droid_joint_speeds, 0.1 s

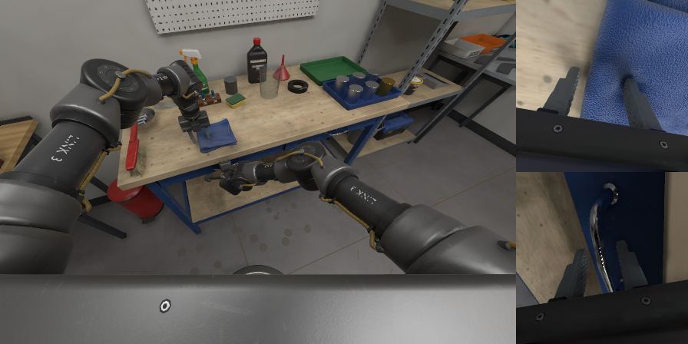R joints 67 -15 -124 57 -14 -47 -144, 623 157 797, 77 29 -56, 52 21 83, 35. L joints 94 8 -133 41 -61 34 -29, 690 253 922, 1 -1 -100, 36 -93 1, 53. Torso joints 775. Base. Head 0 54. Camera 121 0 1460, 58 0 -81, 0 -100 0

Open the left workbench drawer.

[0.00, -0.01, 0.00, 0.00, -0.01, -0.01, 0.00, 1.00, -0.01, -0.02, -0.04, -0.07, 0.01, 0.06, -0.03, 0.89, 0.000, 0.000, 0.000, 0.00, 0.00, 0.00]
